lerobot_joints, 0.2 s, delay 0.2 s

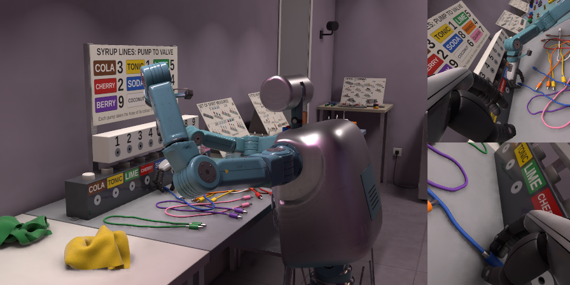R joints 93 12 -67 80 62 -69 4, 628 37 15, 12 -5 -99, 54 84 2, 25, tips 15 27 124, 23 67 125, 6 66 125. L joints 102 72 -25 93 119 -107 -14, 426 371 289, 9 -17 -98, -57 80 -19, 25, tips 15 -27 125, 24 -67 125, 6 -67 126. Torso joints 151. Base. Camera -351 1563 520, 45 -88 -18, -89 -46 0
{"right_j1.pos": 92.5, "right_j2.pos": 11.9, "right_j3.pos": -66.8, "right_j4.pos": 80.5, "right_j5.pos": 62.4, "right_j6.pos": -69.4, "right_j7.pos": 4.1, "right_grip.pos": 26, "right_thumb_x.pos": 15.4, "right_thumb_y.pos": 26.8, "right_thumb_z.pos": 124.1, "right_index_x.pos": 23.4, "right_index_y.pos": 66.8, "right_index_z.pos": 125.1, "right_middle_x.pos": 6.0, "right_middle_y.pos": 66.5, "right_middle_z.pos": 124.9, "left_j1.pos": 102.5, "left_j2.pos": 71.7, "left_j3.pos": -25.1, "left_j4.pos": 93.5, "left_j5.pos": 118.8, "left_j6.pos": -106.5, "left_j7.pos": -13.5, "left_grip.pos": 26, "left_thumb_x.pos": 15.1, "left_thumb_y.pos": -26.9, "left_thumb_z.pos": 124.6, "left_index_x.pos": 23.9, "left_index_y.pos": -66.8, "left_index_z.pos": 125.4, "left_middle_x.pos": 6.1, "left_middle_y.pos": -66.8, "left_middle_z.pos": 125.7, "t1.pos": 150.6, "forward.pos": 0.0, "left.pos": 0.0, "turn_left.pos": 0.0}

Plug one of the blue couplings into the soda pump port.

{"right_j1.pos": 92.4, "right_j2.pos": 12.0, "right_j3.pos": -66.9, "right_j4.pos": 80.5, "right_j5.pos": 62.2, "right_j6.pos": -69.3, "right_j7.pos": 4.2, "right_grip.pos": 0, "right_thumb_x.pos": 18.3, "right_thumb_y.pos": 56.6, "right_thumb_z.pos": 113.8, "right_index_x.pos": 21.4, "right_index_y.pos": 52.0, "right_index_z.pos": 120.9, "right_middle_x.pos": 6.0, "right_middle_y.pos": 52.7, "right_middle_z.pos": 119.5, "left_j1.pos": 102.6, "left_j2.pos": 71.7, "left_j3.pos": -25.1, "left_j4.pos": 93.4, "left_j5.pos": 118.8, "left_j6.pos": -106.6, "left_j7.pos": -13.5, "left_grip.pos": 25, "left_thumb_x.pos": 15.3, "left_thumb_y.pos": -26.6, "left_thumb_z.pos": 124.4, "left_index_x.pos": 23.8, "left_index_y.pos": -66.6, "left_index_z.pos": 125.5, "left_middle_x.pos": 6.1, "left_middle_y.pos": -66.7, "left_middle_z.pos": 125.8, "t1.pos": 150.4, "forward.pos": -0.1, "left.pos": -0.1, "turn_left.pos": 0.0}
